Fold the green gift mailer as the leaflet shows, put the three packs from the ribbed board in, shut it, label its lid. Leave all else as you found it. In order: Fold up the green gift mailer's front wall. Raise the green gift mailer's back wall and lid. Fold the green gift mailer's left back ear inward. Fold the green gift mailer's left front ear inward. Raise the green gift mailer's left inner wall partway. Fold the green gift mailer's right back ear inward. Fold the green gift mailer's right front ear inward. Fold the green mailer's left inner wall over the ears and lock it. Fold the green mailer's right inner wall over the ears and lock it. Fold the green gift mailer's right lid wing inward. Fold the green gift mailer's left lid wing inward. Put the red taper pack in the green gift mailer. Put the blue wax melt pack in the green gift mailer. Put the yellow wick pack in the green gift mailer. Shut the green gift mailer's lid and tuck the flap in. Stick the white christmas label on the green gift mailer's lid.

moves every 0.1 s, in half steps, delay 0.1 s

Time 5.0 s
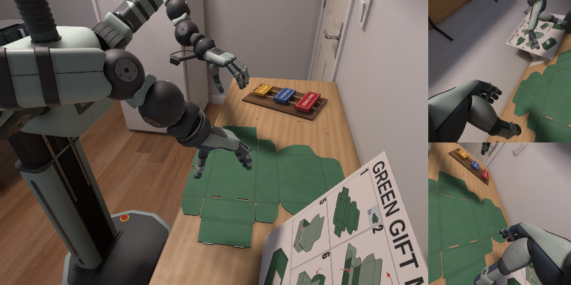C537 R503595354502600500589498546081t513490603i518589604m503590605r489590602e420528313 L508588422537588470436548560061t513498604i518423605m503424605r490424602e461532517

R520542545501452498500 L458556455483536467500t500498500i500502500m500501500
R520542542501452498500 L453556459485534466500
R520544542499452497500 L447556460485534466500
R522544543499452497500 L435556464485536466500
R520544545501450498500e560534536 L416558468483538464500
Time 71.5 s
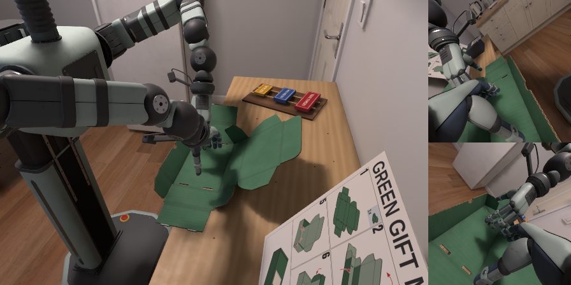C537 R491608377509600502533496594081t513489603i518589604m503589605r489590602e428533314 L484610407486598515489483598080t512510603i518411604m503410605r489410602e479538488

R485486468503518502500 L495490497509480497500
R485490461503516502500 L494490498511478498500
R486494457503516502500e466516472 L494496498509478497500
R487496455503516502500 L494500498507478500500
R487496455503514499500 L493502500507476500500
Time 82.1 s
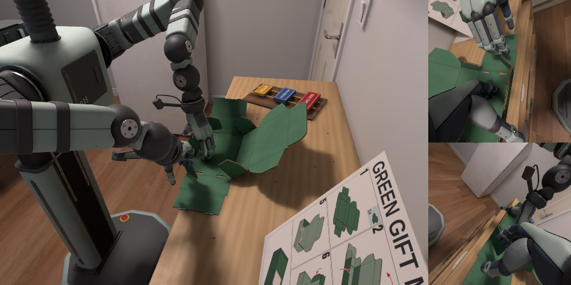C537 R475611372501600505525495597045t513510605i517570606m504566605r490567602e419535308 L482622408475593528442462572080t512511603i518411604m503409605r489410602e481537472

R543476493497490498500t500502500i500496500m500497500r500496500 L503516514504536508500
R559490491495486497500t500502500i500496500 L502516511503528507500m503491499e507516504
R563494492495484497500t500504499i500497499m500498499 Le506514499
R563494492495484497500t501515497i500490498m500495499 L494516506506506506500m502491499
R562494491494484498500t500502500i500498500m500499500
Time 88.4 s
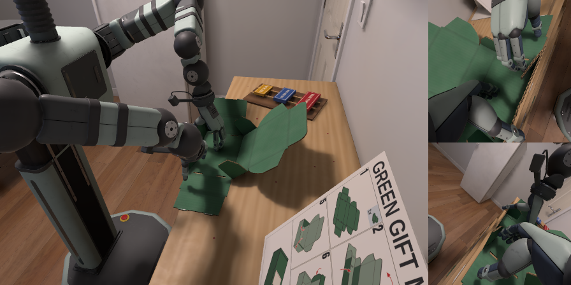C537 R483620384493599507526495597064t513503604i517579606m504580605r490580602e435539317 L489622416467593518422463550080t513507604i518411604m503414606r489410603e481538479

R516468491497500483500t500512500i500490500m500488500r500490500 Lt499499499m504478494
R512454493498500489500t500507500i500489500m500488500r500489500 Lm504477494
R509444494t500506500i500490500m500489500r500489500
R522452493496494495500t500506500i500499500m499500500r500495500 Lm504476493
R547472491491486492500t501520496i500493499m500497499r500496500 Lt500503501m504475493
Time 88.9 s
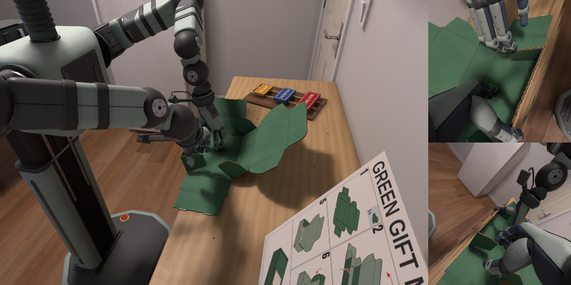C537 R487608382503600504524495597037t513515604i517564606m504565605r490565602e431533317 L489622416467593518422462549080t513506603i518411604m503414606r489410603e481538479

R564488490489482488500t500499500i500498500m500499500r500499500 Lt500504501
R572494490490480486500t499500500m500499500r500498500 Lt500504500m504475492
R564502490492482487500t499491501m500498500 Lm504474492
R549512492492486490500
R528518494494492494500m500498500
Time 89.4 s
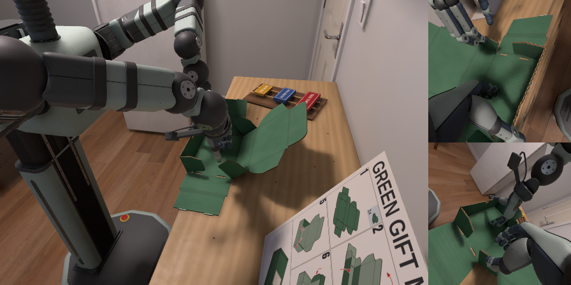C537 R503607380513599497508502600033t512517604i517563606m503563605r490563602e440532327 L489622416467593518422462550080t513512603i518411604m503414605r489410603e481538479

R512510496 Lm504473492
Lt500499500m504473491
hold
Lt500499500m504472491
hold
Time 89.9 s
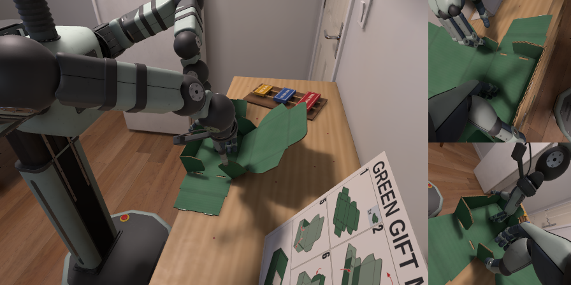C537 R504608379514599496506503600034t512516604i517563606m503563605r490563602e441532328 L489622416467593518422462550080t513510603i518411604m503413605r489410603e481538479

R501502498
R502502497
R502502494
hold
hold
hold
Lm504472491
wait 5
Lm505472490
hold
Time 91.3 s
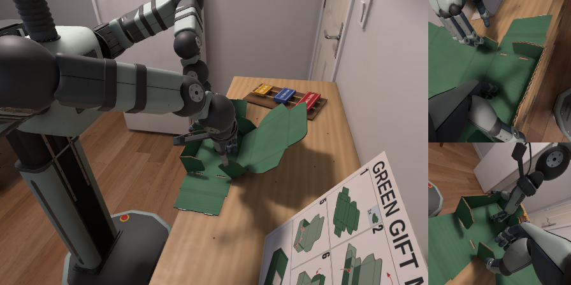C537 R504609379514599496507503600034t512516604i517563606m503562605r490563602e441532327 L489622416467593518422462550080t513510603i518411604m503413605r489410603e481538479

hold
Lm503477492
Lm502484495
Lm501490498
Lm500496500
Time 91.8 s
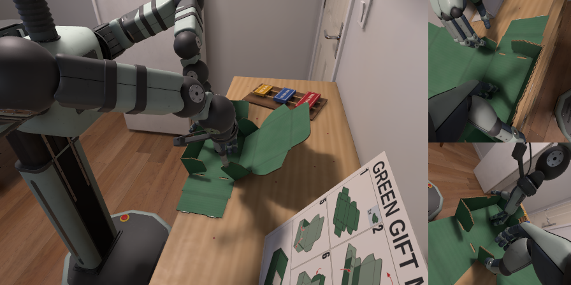C537 R504609379514599496507503600034t512516604i517563606m503562605r490563602e441532327 L489622415468593517422464550080t513510603i518411604m508390597r489410603e481538479

Lm499503503
Lm499508506
Lm498513508
Lm498517509
L494516508506506509500m497521510
L497516512508518510500m497525510
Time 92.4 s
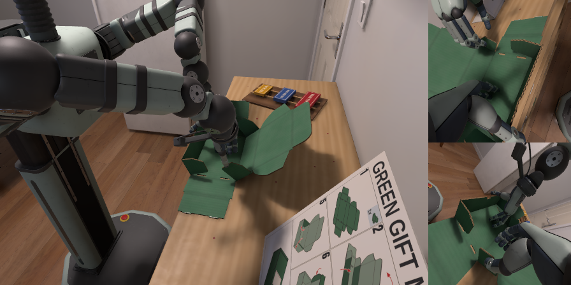C537 R505609379514599496507503600034t512516604i517563606m503562605r490563602e441532327 L490622415468593516422465551080t513510603i518411604m507387597r489410603e481538479

L496516517508530510500m497529510
L497518519508534510500m497531510
L497518522508534510500m498534507
R501500503 L499520523509534511500m499529504
L500518522508536510500t498498501m500522501e505516503
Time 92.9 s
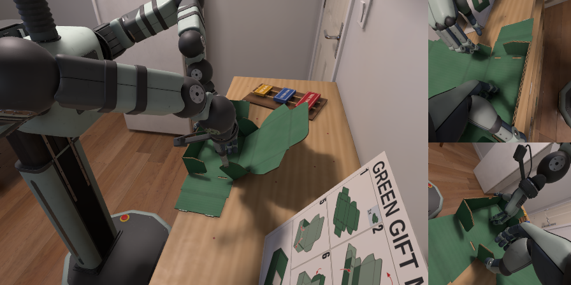C537 R505609378514599496507503600034t512516604i517563606m503562605r490563602e441532327 L491622417474593525437464569080t514512602i518411604m502414606r489410603e481538482

L502514518506536509500t497497501m500510500
L503514517504532508500t497496501m501489499r501500500
Lt497495501m501482499
Lt497496501m501483499
L496514509504502505500m500489499
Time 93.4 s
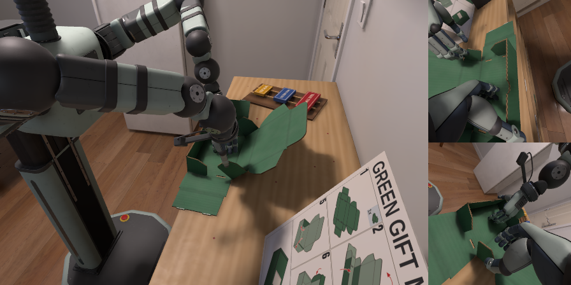C537 R505609379514599496506503600034t512516604i517563606m503562605r490563602e441532327 L493623419480593532456462581080t514509603i518410604m503420606r489411602e480539484

L496514507t496497501m500488499r501499499
Li500501500m500487498
Lm500485498
Lm501484498
L498514506504502505500i501503501m501483497r500500501
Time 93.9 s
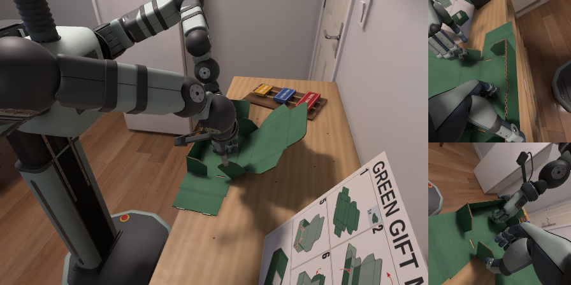C537 R505609379514599496506503600034t512516604i517563606m503562605r490563602e441532327 L493623419480592532456462581080t513510604i517410603m503417605r490410601e480539484

Lm501483498
Li500500501m502484498
Lt496497500m502485498
Lm502486498
R501512498500502500500
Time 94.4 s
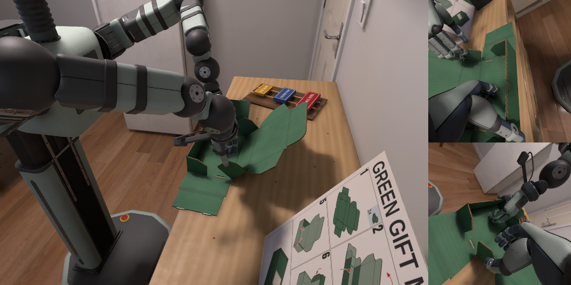C537 R505609379514599496507503600034t512516604i517563606m503562605r490563602e441532327 L493622419480593532456463582080t513509604i518412605m503409604r490410602e480539484

R501528496499506497500i500498500r500499500 Lm501489499
R501534496t500503501i500495500m500496501r500496500 Lt497499500m501491500
R502530497499504497500t500504501i500494500r500495500 Lm501494501
R504524498t500504500i500494500m500495500r500495500 Lt498499500m501496501
R503522499t500505500i500494500m500494500r500495500 Lm500498501
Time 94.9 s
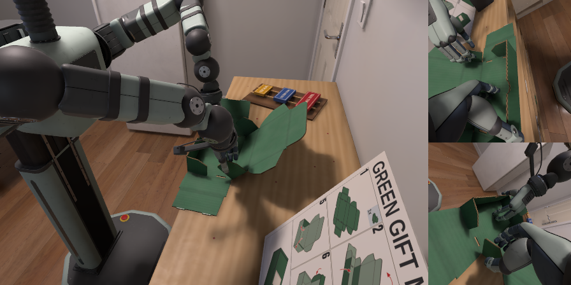C537 R505615378516599495510503599027t512519605i517558606m503559606r490559602e442535326 L493622419481593531456464582080t512508603i518413605m504403604r490410602e480539485

R503516499t500506500i500494500m500494500r500495500 Lt499498500m500499501
R502506501i500494500m500494500r500495500 Lm500501502
Rt500505500i500494500m500494500r500495500 Lt499498500m500502502
Rt500505500i500493500m500494500r500495500 Lm500503502
Rt500506500i500493500m500494500r500495500 Lm500504502
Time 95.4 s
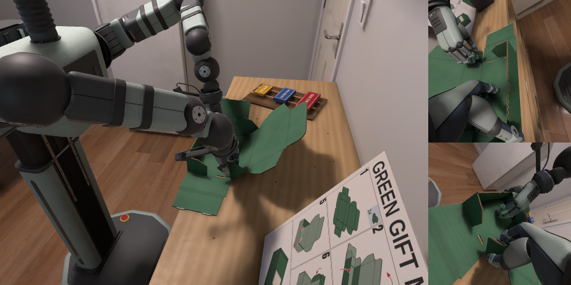C537 R505618378516599495510503599012t513525605i517549606m504551606r490552602e443536327 L493622419481593530456464582080t512507603i518413605m504404604r490410602e480539485

Rt500505499i500493499m500494499r500495500 Lt499499500m499505503
Rt500506500m500494499r500495500 Lt499499500m499506503
Rt500505500r500495500 Lm499507503
R496502502497500491500t501511496i500492497m500498498r500493500 Lt499499500m499507503
R489504505493500478500t503525487i499484492m500494496r500493500e485496483 Lm499508502
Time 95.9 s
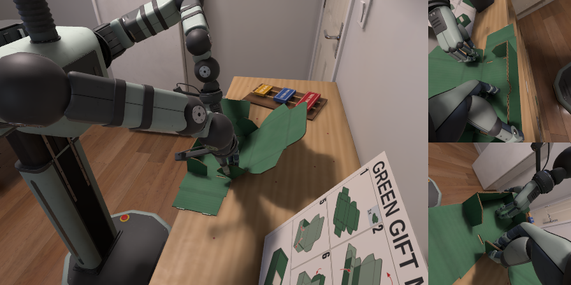C537 R506618378517598495510503599001t512530605i517544606m503544605r490545602e442536326 L493622419481593530456464583080t513507603i518413605m504405605r490410602e480539485

R484506506491500470500t506536477i498476487m501490494 Lt499498500m499509502
R483506508491500467500t506536476i497476486r501493496 Lm499510502
R481508507491500467500t506536477i498475486r502492496 Lm500511503
R481510507490500469500r502492496 L494518513
R482512505488502468500m498490494r502493497 Lm500512504
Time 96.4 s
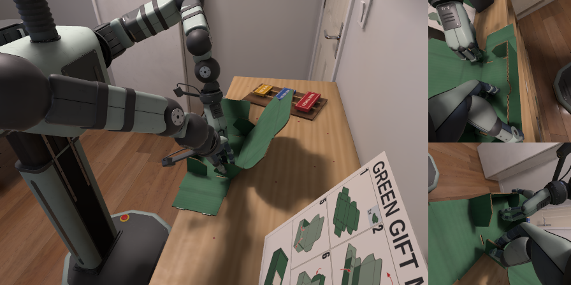C537 R503619379544589488511508599000t513533604i518542605m507543604r489541603e437535321 L493622418481593530456464583080t513507603i518413605m504406604r490410602e480539484

R485514504488502468500 Lt499498501m499513504
R485514504491500467500 Lm499514504
R486516503491500467500m502493496 Lm500515504
R489518502491502467500 Lm500514503
R489518502490502469500 Lt499498500
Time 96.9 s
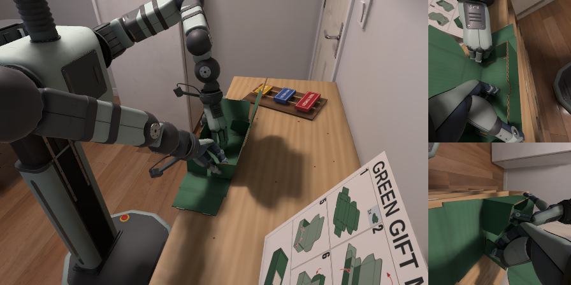C537 R500621380568571481514513598000t513533604i517542605m502542604r490540603e437539319 L493622418481593530456464582080t513508603i518413605m503412606r490410602e480539484

R489518502490502469500e505552482
R491520503490500469500e507564483 Lm500505501
R493516500491502477500 Lm500502501
Lm500499501
Rm502491495 Lm500497501
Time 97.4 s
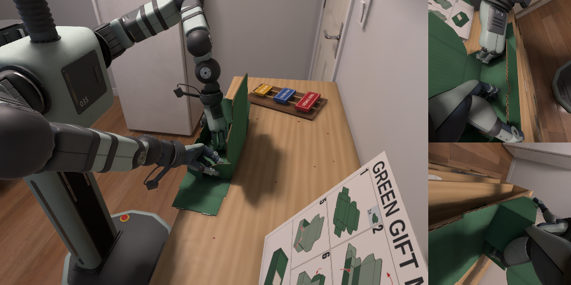C537 R499623381582552475519516597000t513533604i518543606m503542604r490541603e438547316 L493623419480593532457462582078t513507603i518413605m503419606r490410602e481539484

Lm500495500
Lm500494500
R496512499497498493500 Lm500492500r499501499
Lm500491500
Lm500490500
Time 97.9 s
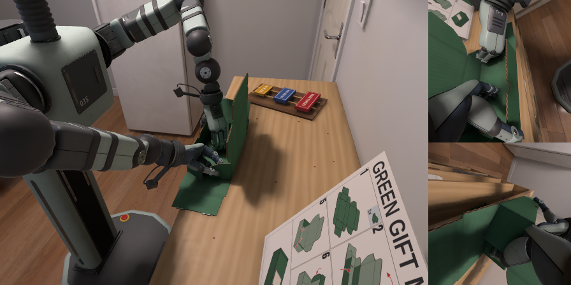C537 R499623381582552476519516597000t513533604i517543606m502542604r490541603e438547316 L493623419480593532457462582078t513506603i518413605m503418606r489410602e481539484

Lm500488499
Lm500487499r500499501
Lm500486499
Lm500485498
Lm500484498
L496510507t500499500m500483498
L496492507507504504500m500482497
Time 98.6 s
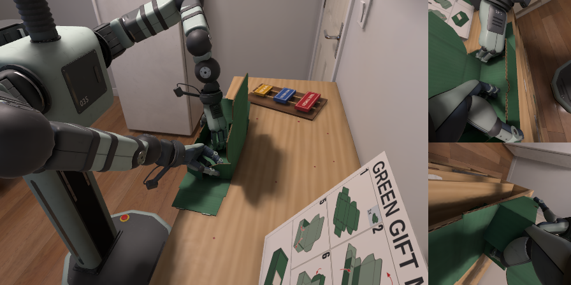C537 R499623381582552476519516597000t513533604i517543606m502542604r490541603e438547316 L493622420480593532457462582079t513506603i518413605m504415606r489409602e480539484

L496470507505506503500t500491503i500502501m500496500r500503500
R497512498 L496446502502506504500t500491502i500505501m500510500r500506500
L497426501502504501500t500493501i500509500m500519501r500509500
L498424499498502496500t500498499i500510500r500510500e481466507
L501434496495502489500t500499499i500503499m500504499r500504500e484474513
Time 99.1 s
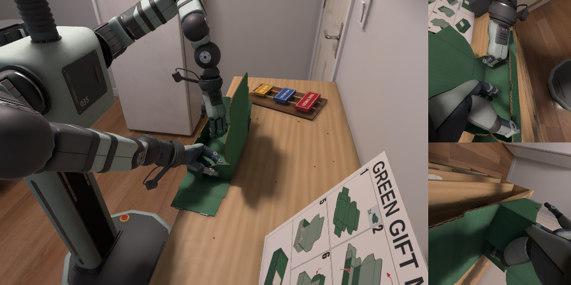C537 R498623381582552476519516597000t513533604i517543606m502541604r490539602e437547315 L492609420481592534460461583063t513497605i518422606m504421605r489418603e476531485

L503456492489504481500i500502500m500503500r500504500
L506478487483504474500t500491500i500505500m500504500r500503500
L504488486481506471500t499500500i500502500m500503500
L504492486482506469500t500501500
L504494486482506469500
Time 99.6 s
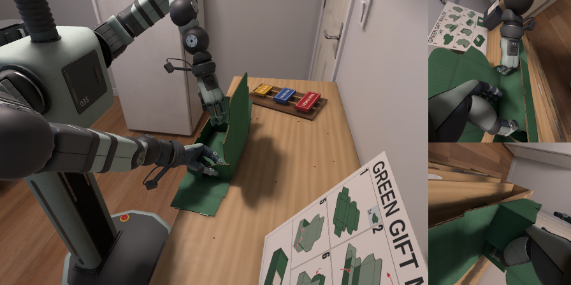C537 R498623381582552476519516597000t514533604i517543606m502541604r490539602e437548315 L494602417504598521457482589057t513495604i518426605m504425605r489423603e474528492

L506494484482504469500
L506494484481504468500t500501500
L504494486481506468500
L504494486480506469500
L504494486481506471500
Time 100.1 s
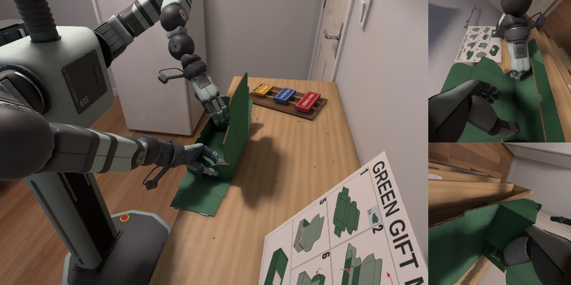C537 R498623381582552476519516597000t514533604i517543606m502541604r490539602e437548315 L497600412532595503460510591059t513497604i518425605m504425605r489423603e473531497

L506496484482506469500e511534517
L506496484481506468500
L506496484480506469500
L507496486481504471500
L517494485483504474500
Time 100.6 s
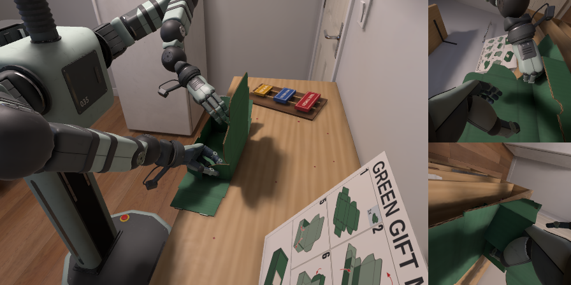C537 R498623381582552476519516597000t514533604i517543606m502541604r490539602e437548315 L499598408557581486471536589059t513497604i518425605m504425605r489423603e476541502

L531494482489502481500
L548496482493500488500
L557498480
L555504482
L553512482
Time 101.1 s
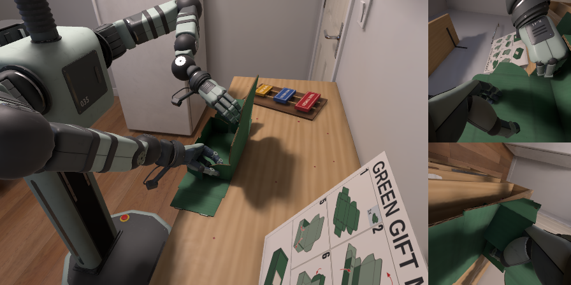C537 R499623381582552475519516597000t513533604i517543606m502541604r490539602e437548315 L512598403564574481476543587059t513497604i518425605m504425605r490425603e478549503

L550518483r500499499e513526484
L539516492
L498500521
L459484550500502500500t500498500i500502500m499502500r500502500
L450480568504506501500t500495500i500505500m500505500r500506501
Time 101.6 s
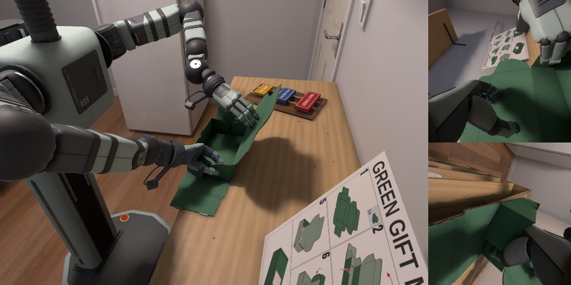C537 R499623381582551475519516597000t513533604i517543606m502541604r490539602e437548315 L515599406564574481476543587059t513497604i518425605m504425605r490424602e477552507

L461482573508512503500i500505500
L482486577514520504500t500495500i500505500m500505500r500505500
L499490581517528507500t500495500i500505500m500505500r500505500
L508492582519532508500t500495500i500505500m500505500
L512494583520532506500t500496500i500503500m500501500
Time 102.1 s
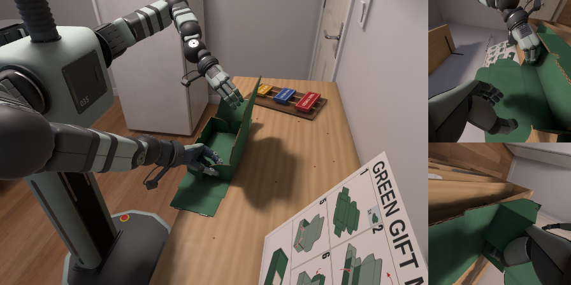C537 R499623381582552476519516597000t513533604i517543606m502541604r490539602e437548315 L511596427557579478493532595044t513489604i517433605m504433605r490433602e461551526

L513496581520532506500t501482498i500510499m500505500
L513498581517532507500t500499500i500501500m500501500
L515502585514532504500t500489498i500506499m500504499
L517508586511530505500t499508500i500496500m500499500e482516517
L522516589506528502500e487518513
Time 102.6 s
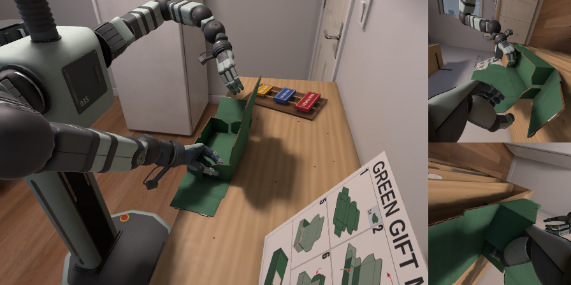C537 R499623381582552476519516597000t513533604i517543606m502541604r490539602e437548315 L515596449547584474520519596029t513479603i517439605m504436604r490434602e452553534

L524526586502526501500t500508501
L522536575495520497500
L515544556491510496500
L507556533484500494500
L499566509477494492500
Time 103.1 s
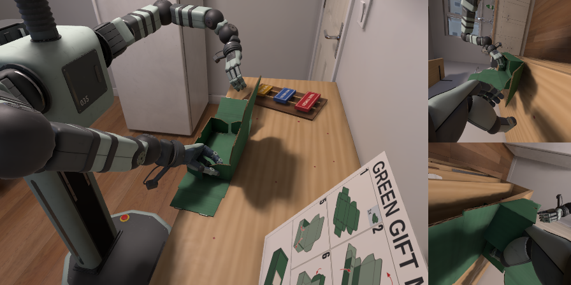C537 R499623381582552476519516597000t513533604i517543606m502541604r490539602e437548315 L520607466545581463533524591040t513487604i518435605m504435605r490434602e449558537

L492576494472486491500
L491570489472484491500
L491542492483490493500
hold
hold
